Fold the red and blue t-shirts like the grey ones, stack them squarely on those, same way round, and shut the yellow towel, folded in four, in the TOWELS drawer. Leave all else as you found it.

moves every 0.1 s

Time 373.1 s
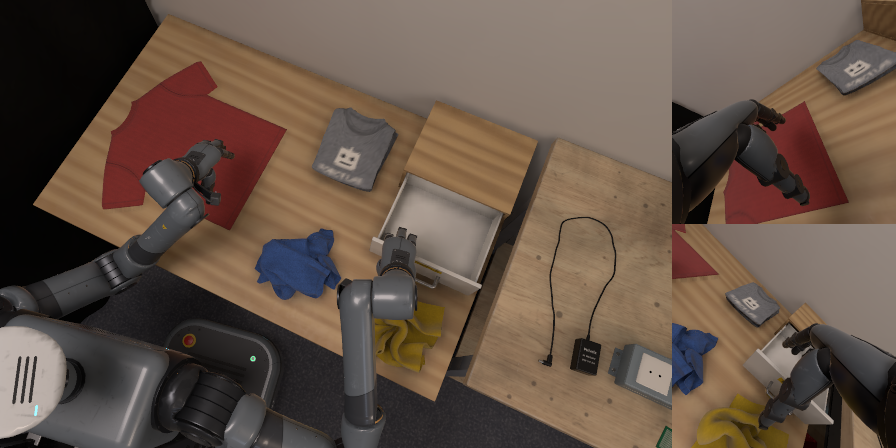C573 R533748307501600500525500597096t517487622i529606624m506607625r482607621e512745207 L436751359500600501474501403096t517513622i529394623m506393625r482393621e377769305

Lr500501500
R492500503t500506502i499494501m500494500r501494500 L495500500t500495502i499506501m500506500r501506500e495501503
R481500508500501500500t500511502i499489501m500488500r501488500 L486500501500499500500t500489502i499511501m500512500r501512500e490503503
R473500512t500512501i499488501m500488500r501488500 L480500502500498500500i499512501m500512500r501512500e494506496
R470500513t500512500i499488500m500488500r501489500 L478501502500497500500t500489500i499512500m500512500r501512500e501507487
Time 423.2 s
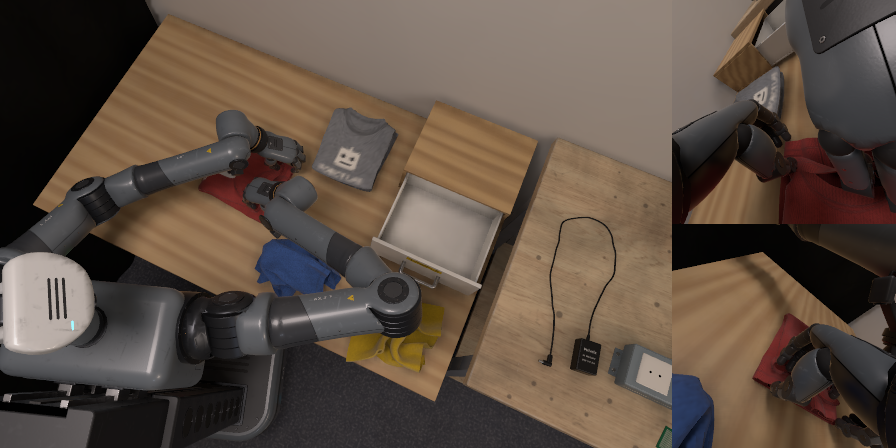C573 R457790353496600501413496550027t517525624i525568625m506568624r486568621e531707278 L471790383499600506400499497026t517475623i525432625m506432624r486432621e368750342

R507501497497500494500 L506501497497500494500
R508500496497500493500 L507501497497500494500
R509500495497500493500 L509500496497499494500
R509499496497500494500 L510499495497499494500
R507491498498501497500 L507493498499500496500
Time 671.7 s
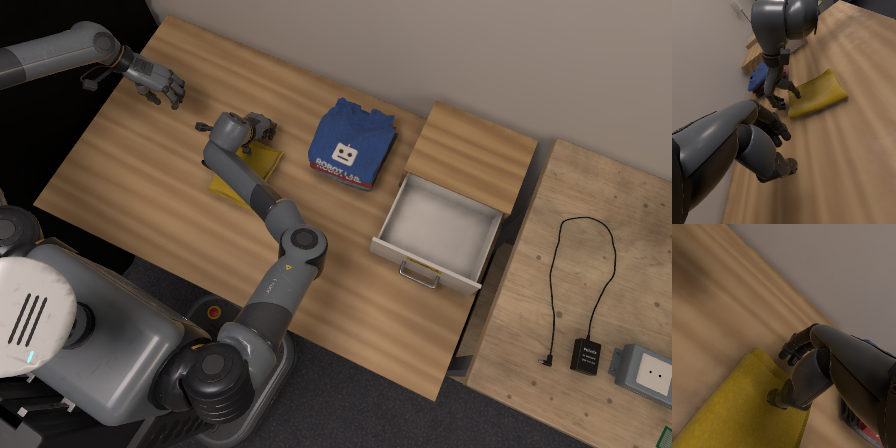C573 R449790400495599488539513591050t517514624i527580625m506580625r484580621e488725305 L397761416500600500401500512028t517476623i526431624m506431624r485431621e322679358

R499514499
R499508499
hold
hold
R501501500t501505500i500495500m500495500r500495500
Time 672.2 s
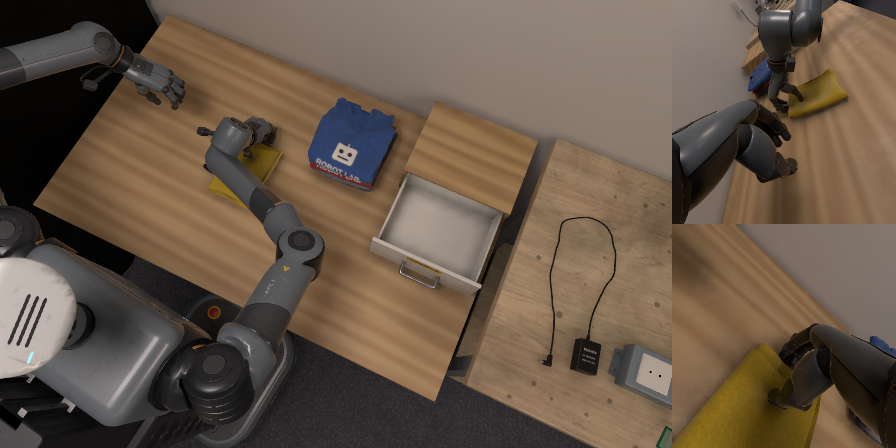C573 R449794400495599489539513591049t516514624i527580625m506580625r484580621e487726305 L397761416500600500401500513028t517476623i526431624m506431624r485431621e322679358

hold
Ri500495500m500495500r500495500
Rt500505500i500495500m500495500r500495500
Ri500495500m500495500r500495500
Ri500496500m500495500r500495500
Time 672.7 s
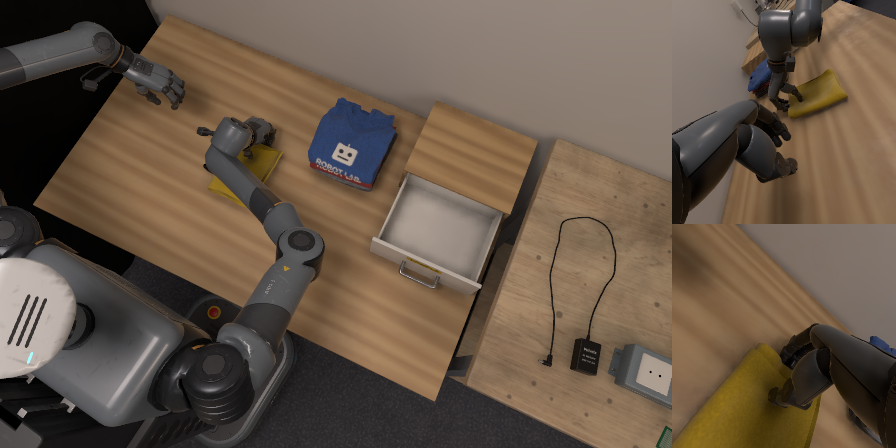C573 R449794400495599488539513591039t516516624i526572625m506572625r485572621e487726305 L397761415500600500401500513028t517476623i526431624m506431624r485431621e322679358

Rt501506500i500496500m500495500r500496500
Ri500496500m500495500r500495500
Rt501507500i500496500m500495500r500496500
Rt501507499i500496500m500495500r500496500
Rt501508499i500496500m500495500r500496500
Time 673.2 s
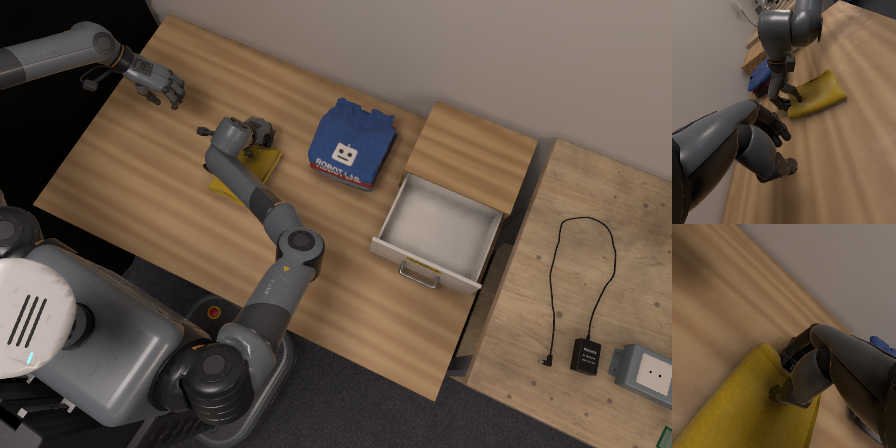C573 R449794400495599488539513591028t516520624i525565625m506563625r486565621e487726305 L397761415500600500401500512028t517476623i526431624m506431624r485431621e322679358

Rt500502500i500495500m500495500r500496500
Ri500495500m500495500r500495500
Ri500495500m500494500r500495500
Ri500495500m500494500r500495500
Ri500495500m500494500r500495500
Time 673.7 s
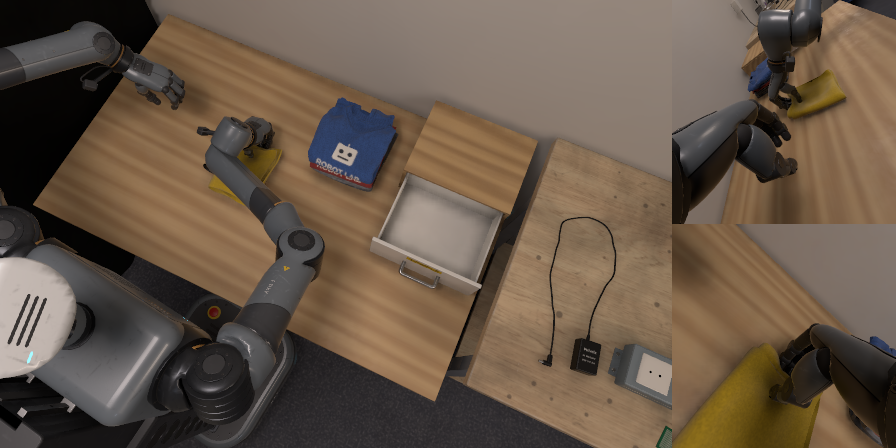C573 R449794400495599489539513591021t516520624i524558625m506556625r486558621e487726305 L397761416500600500401500512028t517476623i526431624m506431624r485431621e322679358

Ri499495500m500494500r500495500
Ri499494500m500493499r500495500
Ri499494500m500494499r500495500
Ri499494499m500495499r500495500
Rt501513498m500497498r500495500
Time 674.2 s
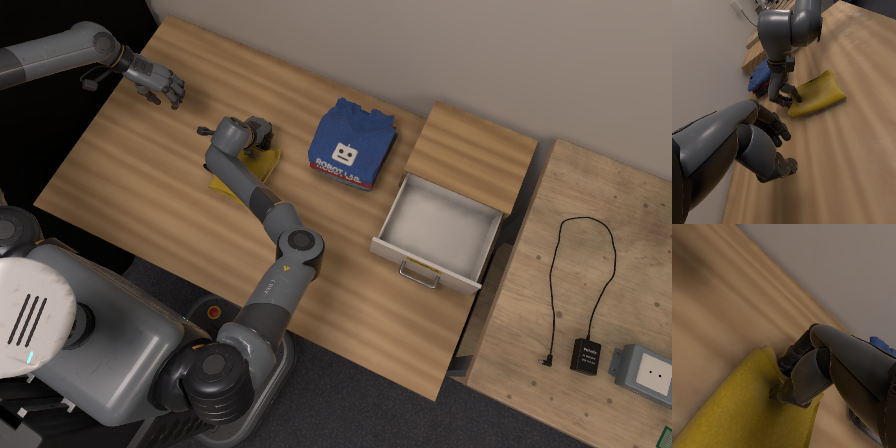C573 R449794400495599489539513591014t516519624i524550625m506549626r487551621e487726305 L397761416500600500401500512028t517476623i526431624m506431624r485431621e322679358

Rt502524495i499491496m500494497
Rt503534490i499487493m500492495
Rt504533489i499486493m500491495
Ri499485493m500491495
Rt504530489
Rt504531489i499484493
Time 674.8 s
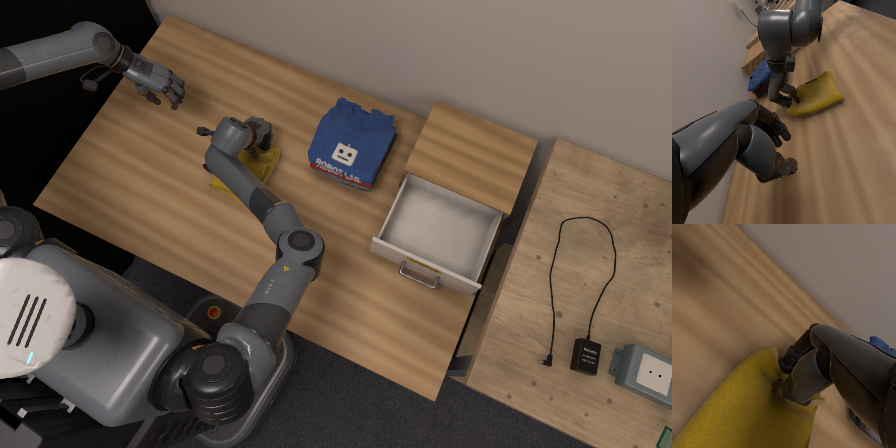C573 R449794400495599489539513591004t516527623i524548624m506548625r487548621e487726305 L397761415500600500401500513028t517476623i526431624m506431624r485431621e322679358

hold
hold
Rt504532489i499483492
R501502500
hold
Rt504533488
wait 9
R501496499
